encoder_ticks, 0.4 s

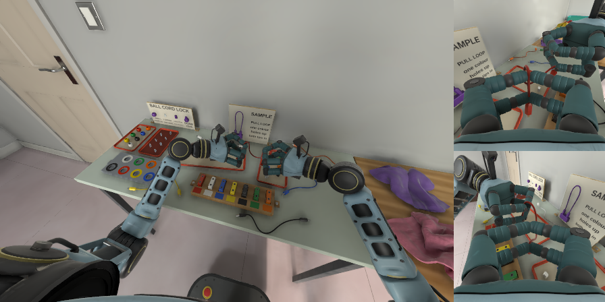R joints 18 30 -22 121 73 -53 61, 485 -16 159, 40 88 -26, 91 -42 0, 0, tips 19 -3 110, 19 6 111, -19 5 110, -19 -5 111. L joints 13 15 -10 116 70 -64 50, 507 34 149, 43 -87 -24, -90 -44 0, 0, tips 19 7 110, 19 -9 110, -19 -6 108, -19 5 108. Torso joints 591. Base. Camera 130 18 515, 69 16 -71, 22 -97 0
2258,2388,1798,3419,2884,1442,2746,0,19,-3,110,19,6,111,-19,5,110,-19,-5,111,2200,2224,1931,3366,2848,1317,2619,0,19,7,110,19,-9,110,-19,-6,108,-19,5,108,591,0,0,2048

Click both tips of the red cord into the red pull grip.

2232,2384,1797,3412,2902,1466,2703,0,19,12,96,19,-16,88,-19,-14,90,-19,15,89,2200,2226,1928,3372,2839,1315,2631,0,19,-1,104,19,3,102,-19,3,102,-19,-3,102,591,0,0,2048
